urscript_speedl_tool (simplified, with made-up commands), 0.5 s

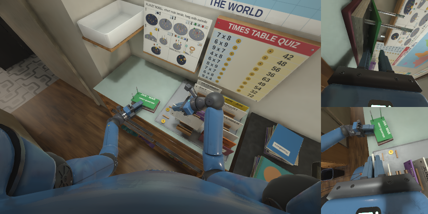R 82 607 370, -62 72 31, 55 11 83, 8. L -133 765 495, 76 0 65, 0 -100 -1, 26. Base. Camera 821, 0 85 52, 100 0 0

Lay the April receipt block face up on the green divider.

right: speedl(in_tool([0.094, 0.030, -0.002, 0.33, 0.26, 0.38]), a=5)
right: rq_move(254)
left: speedl(in_tool([-0.156, 0.105, 0.021, -0.57, -0.33, 0.35]), a=5)
left: rq_move(167)
set_base([0.000, 0.000, 0.000])
